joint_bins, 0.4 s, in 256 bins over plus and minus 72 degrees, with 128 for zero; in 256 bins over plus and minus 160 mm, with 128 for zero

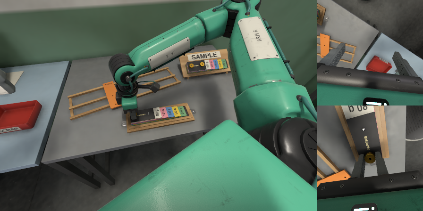R joints 106 41 -110 125 -86 75 -164, 449 -146 62, -1 0 -100, -91 41 1, 24. L joints 117 40 -84 111 -62 104 -104, 461 152 319, 0 0 -100, 0 100 0, 110. Torso joints 546. Base. Camera 118 -43 512, 53 -36 -77, -56 -83 0

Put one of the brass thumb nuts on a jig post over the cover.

127 128 128 128 127 128 128 0 128 128 128 128 128 128 128 255 128 128 128 128
